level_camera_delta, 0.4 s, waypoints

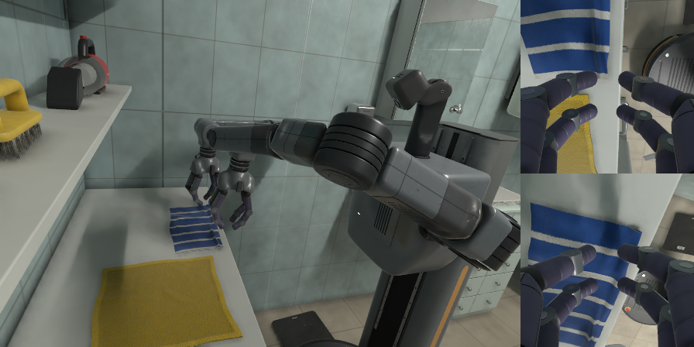R -163 524 1060, -4 100 -1, 81 4 58, 23, tips 22 -21 176, 22 21 176, -22 22 176, -22 -21 176. L -50 485 844, -11 99 -3, 96 11 27, 23, tips 22 21 176, 22 -21 176, -22 -21 176, -22 21 176. Camera 1445, 4 35 94, 99 -11 0

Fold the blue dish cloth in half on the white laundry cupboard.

R523501513500528498501t500500500i500500500m500500501r500500500 L471538541502503492501t500500500i500500500m500500500r500501500
